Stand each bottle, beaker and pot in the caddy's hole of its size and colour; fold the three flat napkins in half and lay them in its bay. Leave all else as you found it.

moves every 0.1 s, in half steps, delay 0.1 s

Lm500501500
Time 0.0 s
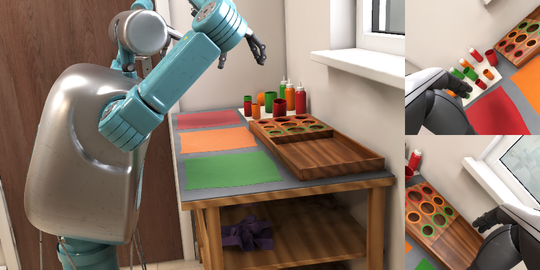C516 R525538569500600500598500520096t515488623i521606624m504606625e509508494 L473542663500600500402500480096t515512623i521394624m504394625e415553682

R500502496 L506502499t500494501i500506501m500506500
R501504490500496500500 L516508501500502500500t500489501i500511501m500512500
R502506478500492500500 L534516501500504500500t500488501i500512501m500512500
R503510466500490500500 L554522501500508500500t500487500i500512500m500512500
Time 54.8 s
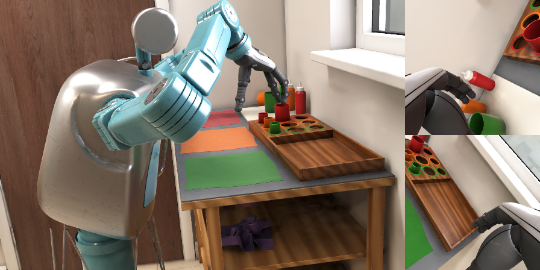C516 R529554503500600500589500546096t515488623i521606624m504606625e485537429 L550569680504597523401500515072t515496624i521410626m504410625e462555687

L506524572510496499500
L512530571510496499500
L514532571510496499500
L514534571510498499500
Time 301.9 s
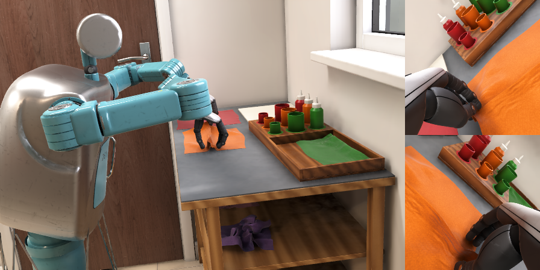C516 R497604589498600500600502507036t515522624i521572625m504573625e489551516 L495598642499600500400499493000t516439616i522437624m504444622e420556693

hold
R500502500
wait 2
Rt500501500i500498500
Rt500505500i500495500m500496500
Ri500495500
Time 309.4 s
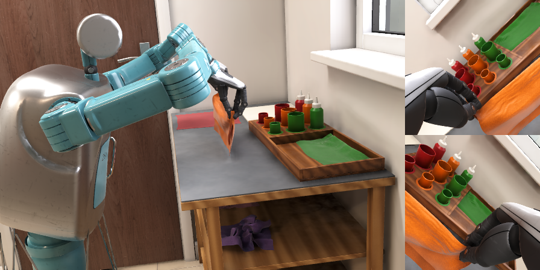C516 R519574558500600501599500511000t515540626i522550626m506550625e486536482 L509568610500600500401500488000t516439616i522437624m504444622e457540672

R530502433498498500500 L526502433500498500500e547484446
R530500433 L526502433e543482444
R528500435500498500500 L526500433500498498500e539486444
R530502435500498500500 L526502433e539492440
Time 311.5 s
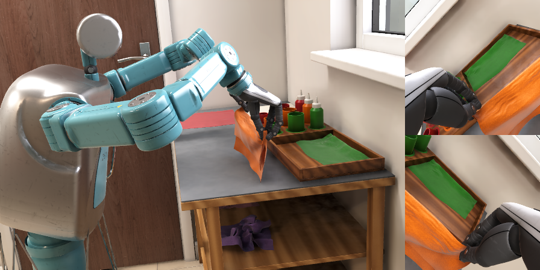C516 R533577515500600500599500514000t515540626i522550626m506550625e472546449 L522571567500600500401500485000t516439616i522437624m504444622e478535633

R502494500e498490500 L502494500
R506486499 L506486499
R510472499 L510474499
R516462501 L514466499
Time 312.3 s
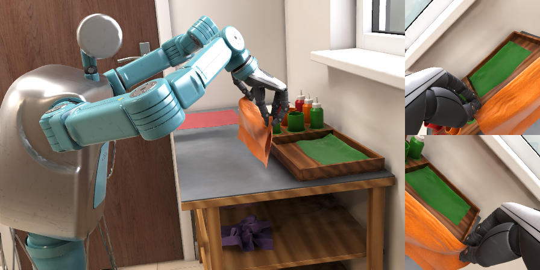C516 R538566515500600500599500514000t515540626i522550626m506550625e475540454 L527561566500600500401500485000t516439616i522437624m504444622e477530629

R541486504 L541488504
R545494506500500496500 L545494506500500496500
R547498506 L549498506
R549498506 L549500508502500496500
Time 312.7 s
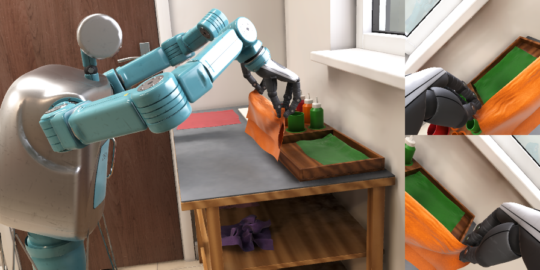C516 R547564516502600500599498514000t515540626i522550626m506550625e478540460 L536559567501600499401501485000t516439616i522437624m504444622e478531626

R549500506502500496500e514496527 L549500508
R547504506e512498525 L547504506
R545510504500500496500e514502527 L543510506500500496500
R541518506 L541518504
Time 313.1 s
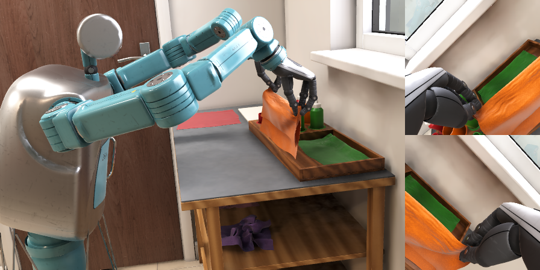C516 R557564517503600501599497514000t515540626i522550626m506550625e482539466 L546559569502600500401502485000t516439616i522437624m504444622e479532622

R539526507500500496500 L539526507500500496500
R533528505 L533528505
R522522504 L522522502
R514514501 L514516501500500498500
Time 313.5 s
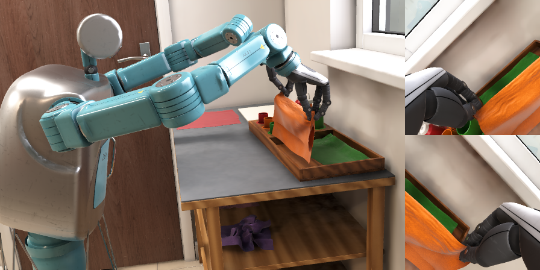C516 R565569518504600500599495514000t515540626i522550626m506550625e484542470 L554564570504600500401504485000t516439616i522437624m504444622e480536620

R506506499
L502502502
hold
hold
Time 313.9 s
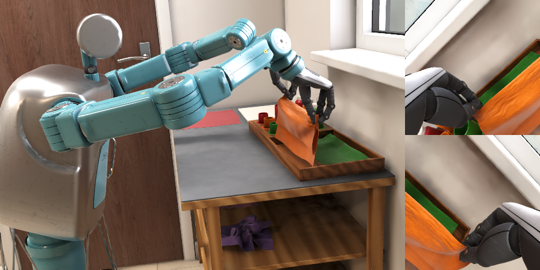C516 R566570518505600500599495514000t515540626i522550626m506550625e484542470 L555566570505600500401505485000t516439616i522437624m504444622e480536620

hold
hold
hold
hold
hold
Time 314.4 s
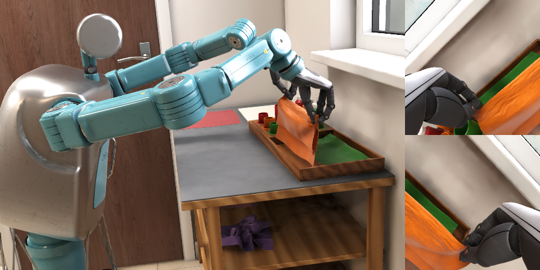C516 R566570518505600501599495514000t515540626i522550626m506550625e484542470 L555566570505600500401505485000t516439616i522437624m504444622e480536620

hold
R502504500 L500504500
R504510502 L502508500
R504518502 L504518500
R506526501502500498500 L506526499502500500500
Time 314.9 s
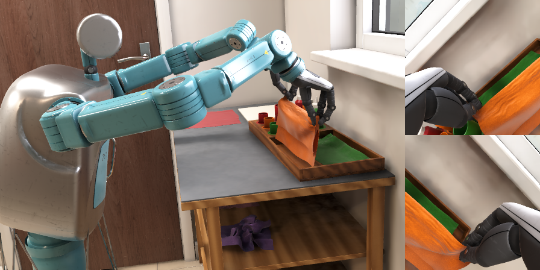C516 R567573518505600501599495514000t515540626i522550626m506550625e485543471 L555568570505600500401505485000t516439616i522437624m504444622e480537620

R506530499 L506528499e502508500
R506530499 L508528499e500508502
R506528501500500498500 L508528501500500498500
R506528501 L510532501500500496500
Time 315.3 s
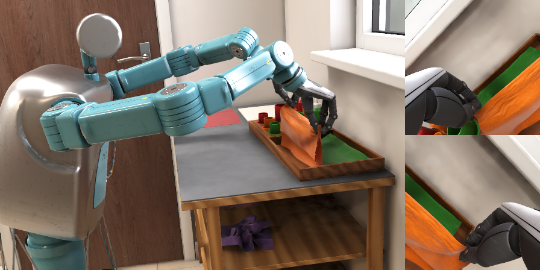C516 R568579518506600501599494514000t515540626i522550626m506550625e485547470 L557574570506600501401506486000t516439616i522437624m504444622e481540620

R508526501502498496500 L512528501502500496500
R512524501501500494500 L514524503502500496500
R516522501501500494500 L518524502502500496500
R516520503499500494500 L520524504499500494500
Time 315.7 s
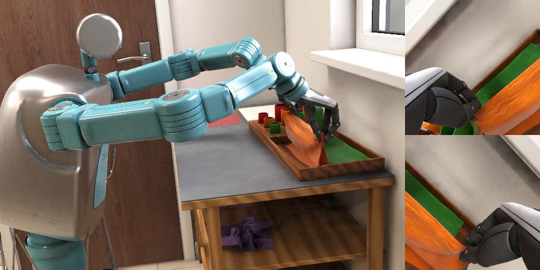C516 R571584519510600502598490514000t515540626i522550626m506550625e485550470 L560579571509600502401509486000t516439616i522437624m504444622e482543620

R516518503499500494500 L520522502499500494500
R516518503501500494500 L520522504501500494500
R516520503501500494500 L522522504501500494500
R518520502501500494500 L522522504499500494500
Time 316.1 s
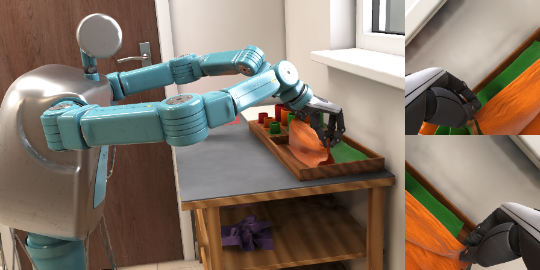C516 R575588519514599502598485514000t515540626i522550626m506550625e486553471 L566585572514599502402514486000t516439616i522437624m504444622e482546619

R518518502501500494500e503504506 L520522502499500494500
R516518503501500494500 L520522502501500494500
R516518503501500494500 L520522502501500494500
R518518502499500494500 L522522504501500494500
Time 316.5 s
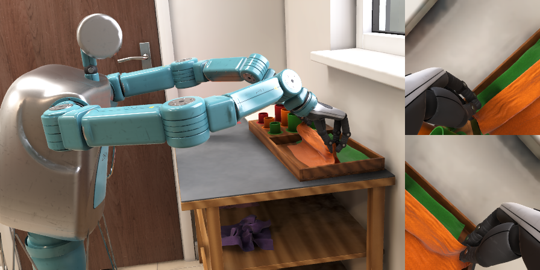C516 R578592520518598503597482514000t515540626i522550626m506550625e487554472 L569589572517599503403517486000t516439616i522437624m504444622e483550617

R518518502499500494500 L522522504501500492500
R518516502501500494500 L520522502501500492500
R516516503501500494500 L520522502499500494500
R516516503501500494500 L520520502499500494500
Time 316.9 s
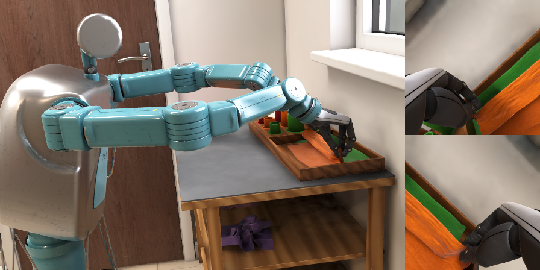C516 R583596521523597504596477514000t515540626i522550626m506550625e487557474 L575594573522597503404522486000t516439616i522437624m504444622e483553614

R512512503 L514514503
R508508501500500496500 L508510501502500498500
hold
L502502500
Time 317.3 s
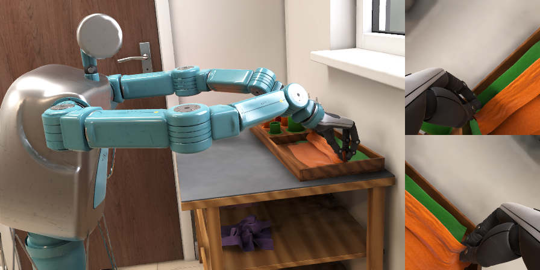C516 R584597521525597504596475514000t515540626i522550626m506550625e488558476 L576596573524597504404524486000t516439616i522437624m504444622e483555613

hold
hold
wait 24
R498496498500500502500 L496496500
R494492499 L492490501
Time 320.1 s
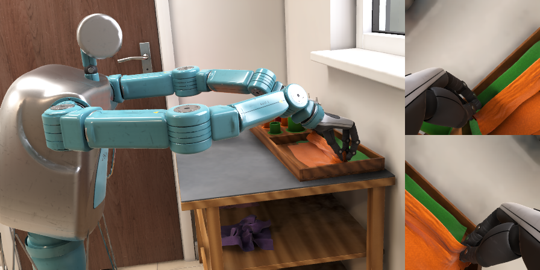C516 R584597521524597504596476514000t515540626i522550626m506550625e488558475 L576596573524597504404524486000t516439616i522437624m504444622e483555613

R488484499500500504500 L486482499498500502500
R484478497498500504500 L482476498498500504500e499476512
R482474498499500506500 L478472498499500506500
R480472498501500506500 L476468498499500506500
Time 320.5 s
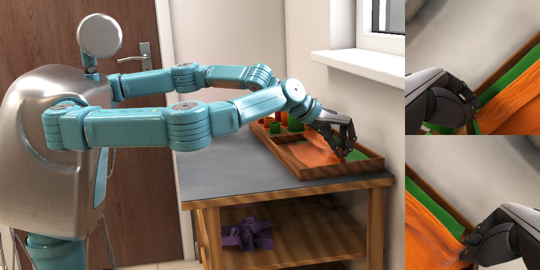C516 R581593520521598503597479514000t515540626i522550626m506550625e487555474 L573591573522598503403522486000t516439616i522437624m504444622e483551616

R482474496501500506500 L476470498499500506500
R482474496499500506500 L478468498499500506500
R480472498499500506500 L476468496499500506500
R480472498499500506500 L476470496501500506500
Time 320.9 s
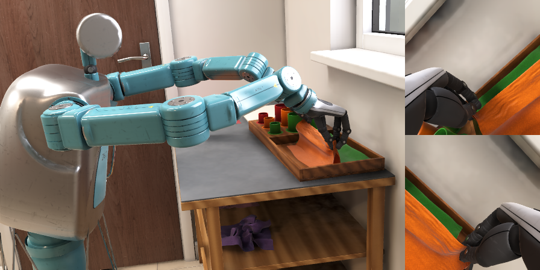C516 R576587520517599503597483514000t515540626i522550626m506550625e486552471 L567584572518598502403518486000t516439616i522437624m504444622e482547619

R482472498499500506500 L478470498501500506500
R482472498501500506500 L478470498498500504500
R484470497500500504500 L478468498498500504500
R484468497498500504500 L478468496499500506500
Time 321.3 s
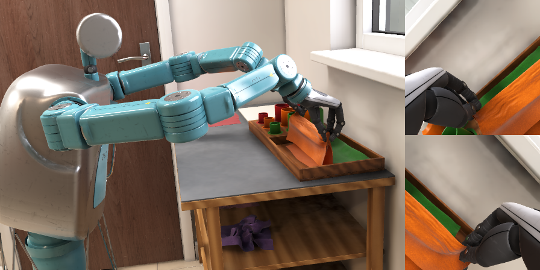C516 R572581519513599502598486514000t515540625i522550626m506550625e485549470 L562578571514599501402514486000t516439616i522437624m504444622e482543621

R484470497498500504500 L478468496
R482474498499500506500 L476472496500500504500
R480482496 L476484498500500504500
R480494496500500502500e490490483 L474496498
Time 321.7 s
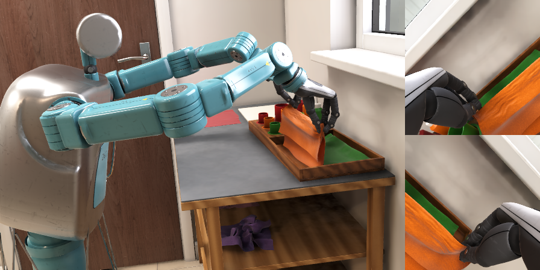C516 R568576518510599501598490514000t515540625i522550626m506550625e484546469 L556572571511599501402511486000t515439616i522437624m504444622e481540622

R478508496 L474510496500500502500
R476516498 L474520496e499500516
R480522498 L478528498e500506518
R488526497 L484530497e501508512
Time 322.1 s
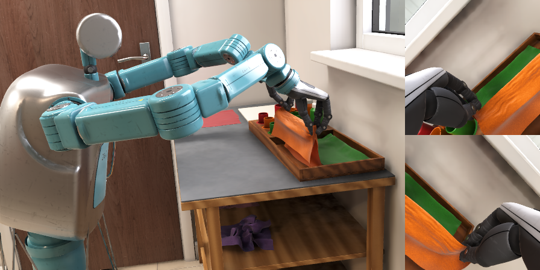C516 R564578518510599502598490514000t515540625i522550626m506550625e482547464 L552576570511599501402511486000t515439616i522437624m504444622e481540626

R492520499 L490524497
R496514500 L496516498
L498508500
R500502498
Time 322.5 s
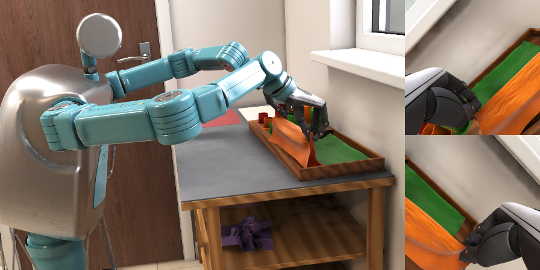C516 R563582518510599502598490514000t515540625i522550626m506550625e482548463 L550579570511599501402511486000t515439616i522437624m504444622e481542627

hold
hold
hold
hold
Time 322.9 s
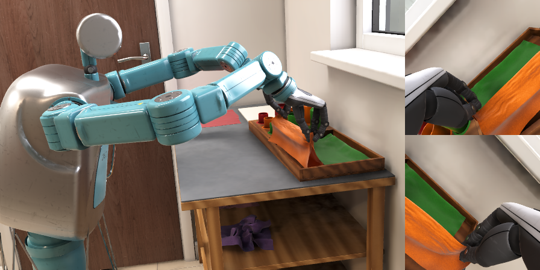C516 R563582518510600502598490514000t515540625i522550626m506550625e482548463 L550579570510599501402511486000t515439616i522437624m504444622e481542627

R500500500
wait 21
R502502502 L502502500
R506506501 L508506501
R512510503500500498500 L514510503500500498500
R516514505 L520514504
R517518507500500498500 L525516506
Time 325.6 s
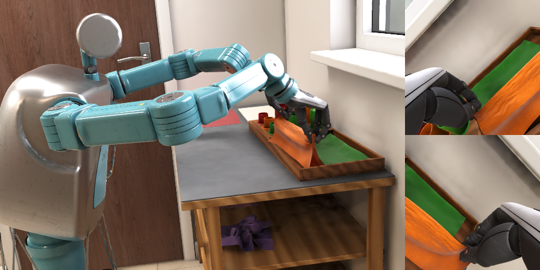C516 R565584518511599502598489514000t515540625i522550626m506550625e483549464 L554582570511599501402511486000t515439616i522437624m504444622e481543626

R518518504500500496500 L527518506500500498500
R518518504502500496500 L525518506502500496500
R518516504502500496500 L524518504502500496500
R518518504502500496500 L524518504500500496500
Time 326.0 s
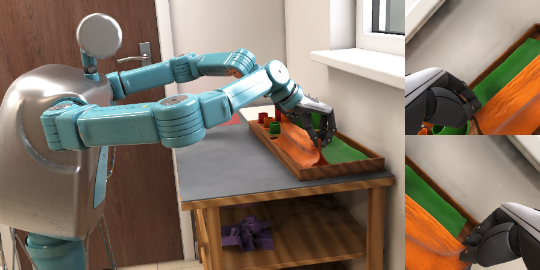C516 R569587519513599502598487514000t515540625i522550626m506550625e484552467 L558585571513599502402513486000t515439616i522437624m504444622e482546624

R518518504501500494500 L524520504499500494500
R518518502 L524520504501500494500
R518518502500500496500 L524518504501500494500
R518518504499500494500 L524518504
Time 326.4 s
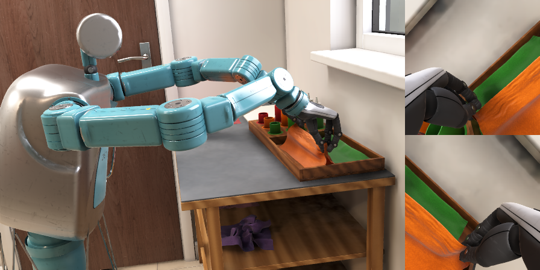C516 R573591520516599503598484514000t515540625i522550626m506550625e485554469 L564589572517599502402517486000t515439616i522437624m504444622e483549622

R518516504501500494500 L524520504500500496500
R520516502501500494500 L522520504499500494500
R518516502 L520518504501500494500
R512512503500500496500 L516514503
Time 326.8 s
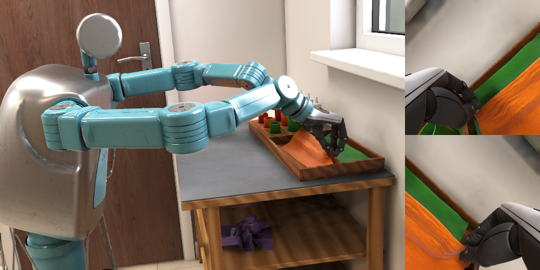C516 R577595521520598503597480514000t515540625i522550626m506550625e486557471 L569593573520598503403520486000t515439616i522437624m504444622e483552620

R508506501 L510508501
L504502500500500498500
hold
hold
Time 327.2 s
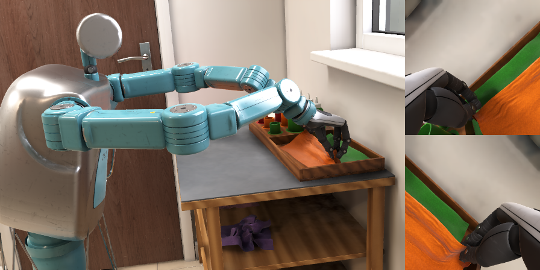C516 R578595521521598503597479514000t515540625i522550626m506550625e486557472 L570594573521598503403521486000t515439616i522437624m504444622e483553619

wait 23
L502502500
R502502500 L506504501
R504506500 L510508503
R504508502502500498500 L514510503500500498500
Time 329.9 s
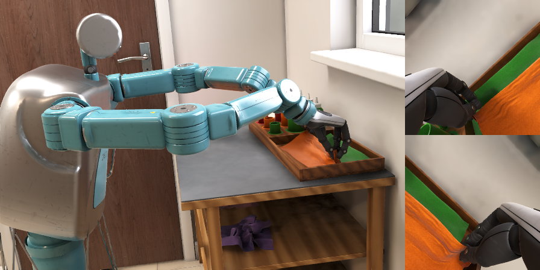C516 R579596521521598503597479514000t515540625i522550626m506550625e486557472 L571595573521598503403521486000t515439616i522437624m504444622e483553618

R504508502 L518510502
R504506502500500498500 L518512502502500498500
R506506501500500496500 L518512502502500496500
R506506501 L516510503
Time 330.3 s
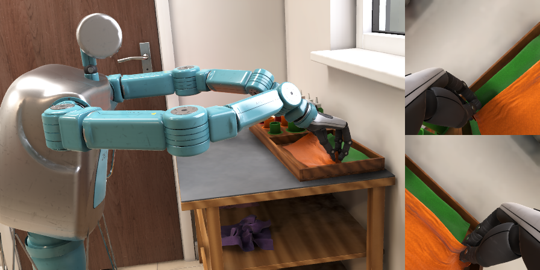C516 R580597521523597503596477514000t515540625i522550626m506550625e487559472 L575597574523597503404523486000t515439616i522437624m504444622e483555615

R504506502e500496502 L512506501
L508504501
L504502500500500498500
hold
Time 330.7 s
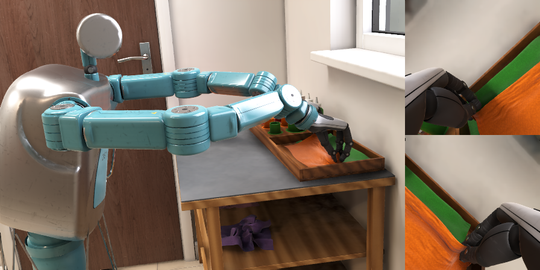C516 R580598522523597503596476514000t515540625i522550626m506550625e487558473 L577598574524597503404524486000t515439616i522437624m504444622e483556613

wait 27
Lt503489494
Rt503528487i497483492m499495496 Lt502498499i498514496m501501500
Rt501507495i499502499m499507499 Lt501517506i499505499m501495502
Rt500490499i499513500m499515500 Lt500529508i499498501m500490503
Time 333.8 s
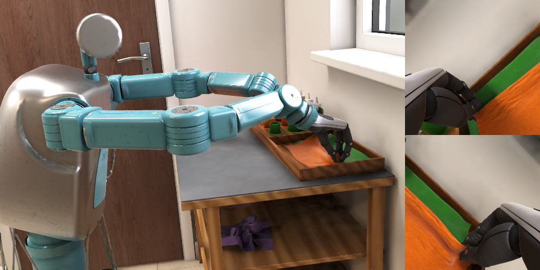C516 R580598522523597503596476514000t515540625i522551626m505552624e487558473 L577598574524597504404524486000t516441617i522437625m504444623e483556613

Rt500486499i499516500m499515500 Lt500528507i499497500m500489502
Rt501483500i499516499m499511501 Lt500524504
Rt500492501i500507500m500504501 Lt499512501i500498500m500498500
Rt500498501i500501500
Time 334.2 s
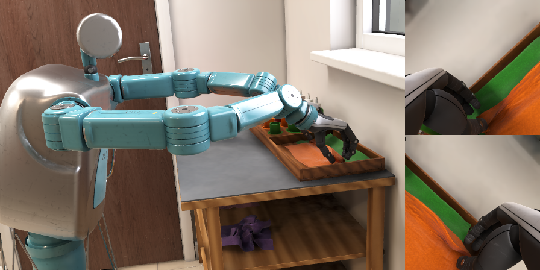C516 R580598522523597503596476514026t515526624i521568625m504567625e487558473 L577598574524597504404524486022t515471624i521434625m504433625e483556613

Lt500502500
R502500500t500502500
R504500500 L502500502
R506500501 L502498502
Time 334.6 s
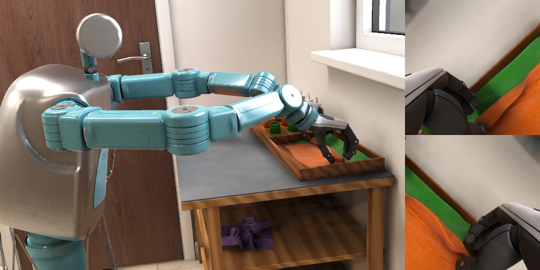C516 R581598521523597503596476514024t515527625i521567625m504567625e487558473 L577598574524597504404524486024t515473624i521434625m504434625e483556613

R506500501 L502498500
R506500501 L502498500
R506498501 L502498500
R508498501 L502496500
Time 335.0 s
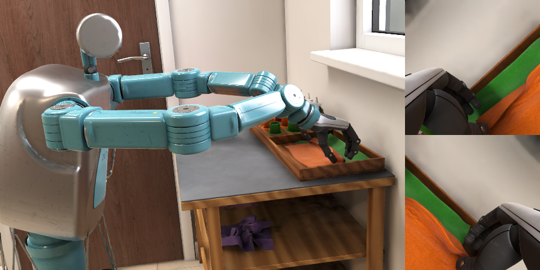C516 R582598522523597503596476514024t515527625i521567625m504567625e487558475 L578598574524597504404524486024t515473624i521434625m504434625e483556612

R510496501 L502494500
R510494501 L504494502
R512490501 L504492502
R514488503 L502488500
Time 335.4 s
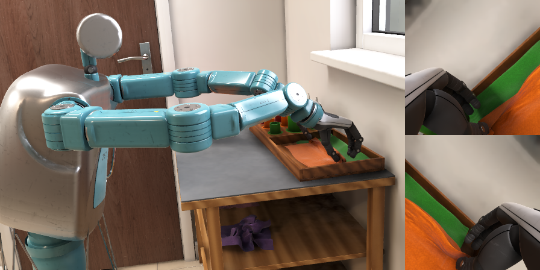C516 R585596522523597503596476514024t515527625i521567625m504567625e488558477 L579596575524597504404524486024t515473624i521434625m504434625e483556611

R516486503 L502484500
R516484503 L502482500
R514482503 L500480500
R510478501 L500478500
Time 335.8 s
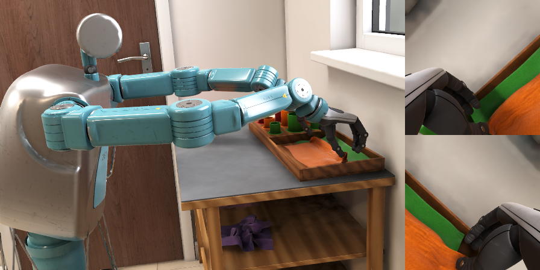C516 R587593523523597504596477514024t515527625i521567625m504567625e489556482 L579593574524597504404524486024t515473624i521434625m504434625e483554611

R508476501 L500478500
R506476499 L500482498
R502480500 L500486500
R500488500
